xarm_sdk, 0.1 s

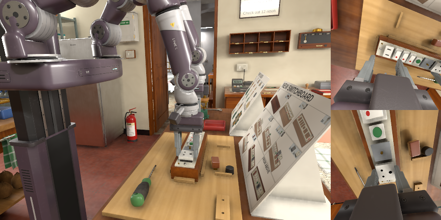R 450 -69 79, 0 -1 -100, 100 -1 0, 43. L 452 151 142, 0 0 -100, 12 -99 0, 55. Base. Camera 551 -662 363, -26 93 -24, 96 26 -3
right.set_servo_cartesian([450.2, -69.2, 78.7, 179.9, 0.3, 89.2])
right.set_gripper_position(385)
left.set_servo_cartesian([452.0, 150.9, 141.8, 179.9, -0.1, 7.1])
left.set_gripper_position(499)
base.move(0.0, 0.0, 0.0)

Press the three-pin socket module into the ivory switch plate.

right.set_servo_cartesian([449.6, -69.3, 64.8, 180.0, 0.3, 89.2])
right.set_gripper_position(295)
left.set_servo_cartesian([451.8, 151.0, 142.0, 179.9, -0.1, 7.1])
base.move(-0.1, 0.1, 0.0)
